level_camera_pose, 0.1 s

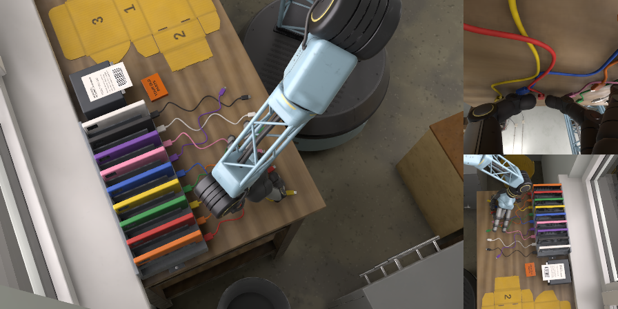R 104 1303 424, 45 78 44, -59 -11 80, 14, tips 0 -20 157, 30 125 157, 0 18 160, -30 125 157. Camera 2052, 0 94 34, 100 0 0
R526826356545578544441489580014t500500500i500500500m500500500r500500500

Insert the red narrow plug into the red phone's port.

R526827356545577544441489580006t500504501m500496500
